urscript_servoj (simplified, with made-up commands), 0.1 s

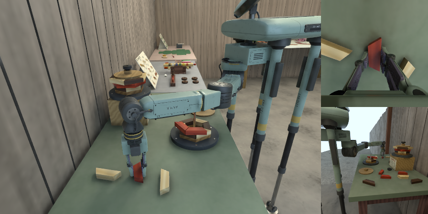R joints -53 96 91 48 85 93 100, 827 329 23, 0 0 -100, -100 9 0, 29. Torso joints 607. Base. Camera 882 895 531, -24 -88 -42, -96 28 -4
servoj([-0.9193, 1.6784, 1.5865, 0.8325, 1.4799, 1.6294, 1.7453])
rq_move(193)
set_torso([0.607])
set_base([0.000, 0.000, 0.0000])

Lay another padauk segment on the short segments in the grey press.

servoj([-0.9154, 1.6967, 1.5792, 0.8230, 1.4723, 1.6477, 1.7495])
rq_move(210)
